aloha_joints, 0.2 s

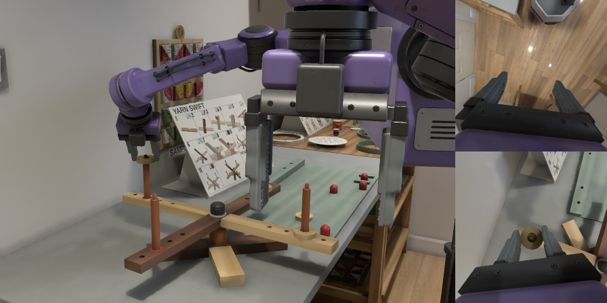R joints 91 16 72 62 -65 -121 -7, 619 -215 203, 5 -57 -82, -100 -8 0, 44. L joints 115 120 92 127 25 159 -164, 260 500 354, 0 0 -100, -98 21 0, 94. Torso joints 825. Base. Camera 295 887 490, 11 -96 -24, -99 -11 0
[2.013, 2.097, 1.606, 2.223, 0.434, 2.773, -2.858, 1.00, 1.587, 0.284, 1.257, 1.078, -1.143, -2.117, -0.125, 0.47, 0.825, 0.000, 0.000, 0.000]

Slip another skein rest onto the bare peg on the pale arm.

[2.016, 2.098, 1.602, 2.223, 0.434, 2.771, -2.857, 1.00, 1.477, 0.250, 1.264, 1.000, -1.268, -2.014, -0.174, 0.36, 0.825, 0.000, 0.000, 0.000]
